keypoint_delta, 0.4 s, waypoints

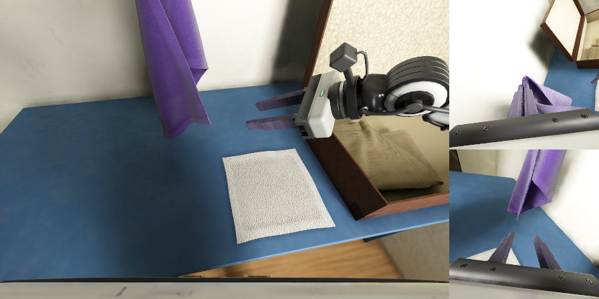R 81 279 329, -68 57 45, 44 -17 88, 54. L -126 -69 426, 36 49 79, 60 52 -60, 3. Base. Head 0 52. Camera 478, 0 78 62, 100 0 0

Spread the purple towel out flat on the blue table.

R483521507477456516482468504 L525494501466497517468501507 B500500500
